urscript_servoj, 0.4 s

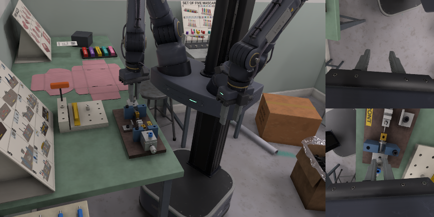R joints -24 33 -6 123 -29 34 -31, 355 -107 98, 0 0 -100, 97 -24 0, 14. L joints 29 4 19 136 -32 42 -97, 282 276 147, 0 0 -100, -93 37 0, 44. Torso joints 538. Base. Camera 1019 578 633, -67 -53 -52, -66 75 7
servoj([-0.4122, 0.5800, -0.0988, 2.1478, -0.5146, 0.5950, -0.5441]) # right
rq_move(223) # right
servoj([0.5137, 0.0630, 0.3377, 2.3693, -0.5659, 0.7305, -1.6971]) # left
rq_move(154) # left
set_torso([0.538])
set_base([0.000, 0.000, 0.0000])

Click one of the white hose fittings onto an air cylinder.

servoj([-0.4066, 0.6023, -0.1096, 2.1570, -0.5296, 0.5501, -0.5365]) # right
rq_move(254) # right
